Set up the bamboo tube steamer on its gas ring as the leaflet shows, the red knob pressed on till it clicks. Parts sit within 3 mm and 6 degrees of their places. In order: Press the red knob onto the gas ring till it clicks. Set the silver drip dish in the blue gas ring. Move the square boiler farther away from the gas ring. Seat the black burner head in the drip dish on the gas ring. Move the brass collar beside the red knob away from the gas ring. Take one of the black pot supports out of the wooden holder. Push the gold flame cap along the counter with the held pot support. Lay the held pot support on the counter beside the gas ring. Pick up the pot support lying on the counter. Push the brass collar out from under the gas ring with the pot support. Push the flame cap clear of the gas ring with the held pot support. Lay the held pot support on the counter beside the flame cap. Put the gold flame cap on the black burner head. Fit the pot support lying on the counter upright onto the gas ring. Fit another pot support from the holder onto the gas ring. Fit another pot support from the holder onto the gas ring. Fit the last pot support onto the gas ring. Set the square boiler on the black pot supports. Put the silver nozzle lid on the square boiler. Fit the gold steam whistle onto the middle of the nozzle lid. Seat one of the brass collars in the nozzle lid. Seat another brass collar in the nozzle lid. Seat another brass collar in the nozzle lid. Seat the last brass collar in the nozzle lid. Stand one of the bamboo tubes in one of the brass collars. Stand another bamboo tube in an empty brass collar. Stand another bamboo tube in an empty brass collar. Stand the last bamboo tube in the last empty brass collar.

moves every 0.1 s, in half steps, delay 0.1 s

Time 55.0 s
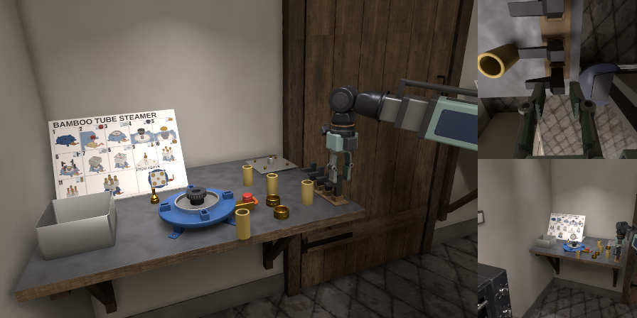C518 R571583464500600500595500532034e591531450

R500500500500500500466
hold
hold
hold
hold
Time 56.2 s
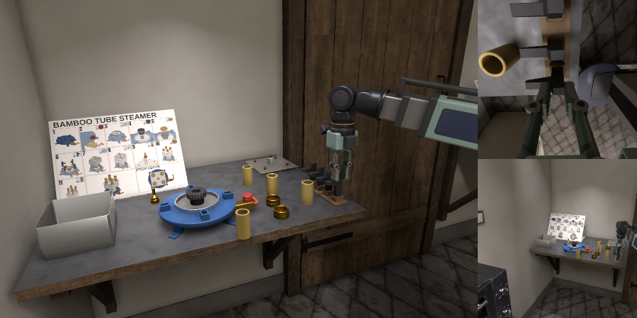C518 R571581464500600500595500532020e591529450

R497444497503498503500
R492448494508494506500
R478450484515482506500
R464456476518472502500
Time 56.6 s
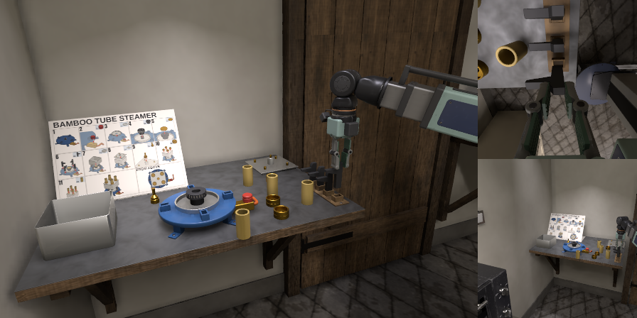C518 R570571463498600503594501534020e591519447

R451466468520464497500
R445478464521462495500
R445488462521460493500
R446496461520460491500
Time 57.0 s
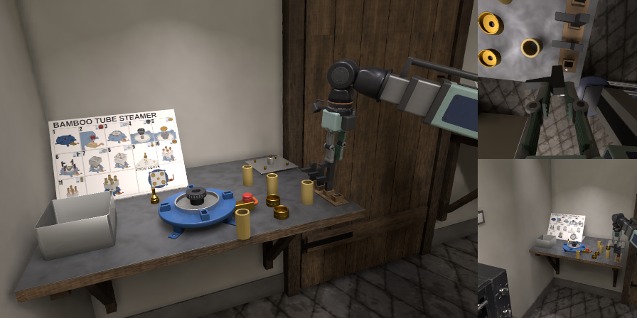C518 R563565459498599513586496551020e586516440

R447500463519460489500
R447504463519460487500
R450504464519460487500
R452506466521460487500
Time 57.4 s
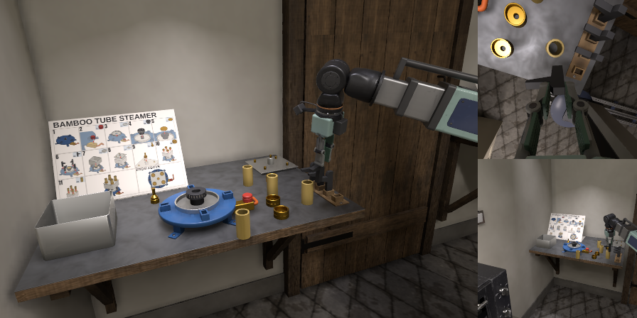C518 R554565452499597525571483568020e577517429

R452506466520460485500
R453504468520462485500
R453504468522462484500
R455504469522462484500
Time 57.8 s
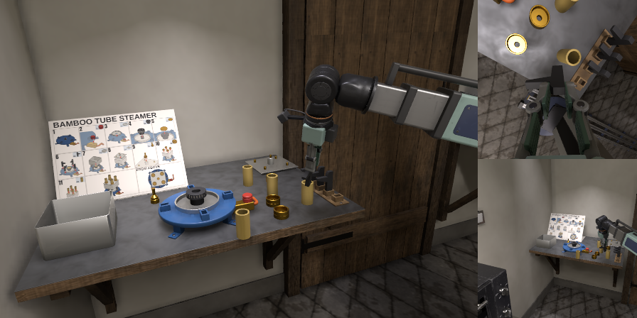C518 R544566445501593538548467581020e566520417

R455506469522462484500
R455504469521464482500
R455504469521464482500
R455504469523464481500
